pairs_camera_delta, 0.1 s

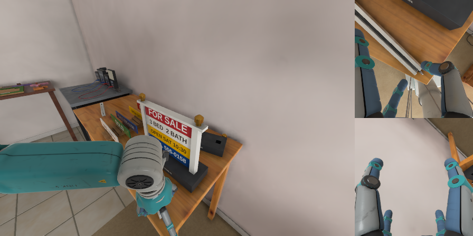R 460 -29 202, 29 56 78, -62 -51 60, 126, tips 0 -73 123, 72 0 123, 0 72 123, -72 0 123. L -49 239 354, 5 77 64, 85 -37 38, 37, tips 0 25 123, 95 0 110, 0 -25 123, -95 0 110. Base. Head 7 30. Camera 439, 0 -87 -50

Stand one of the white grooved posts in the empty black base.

R: position x=+0 y=+0 z=+0 | L: position x=+1 y=+18 z=+14 rotation rx=+0.0 ry=-0.4 rz=-0.2 grip=+1 thumb thumb_x=+0 thumb_y=+0 thumb_z=+0 index index_x=+2 index_y=+0 index_z=-2 middle middle_x=+0 middle_y=-1 middle_z=+0 ring ring_x=-2 ring_y=+0 ring_z=-2
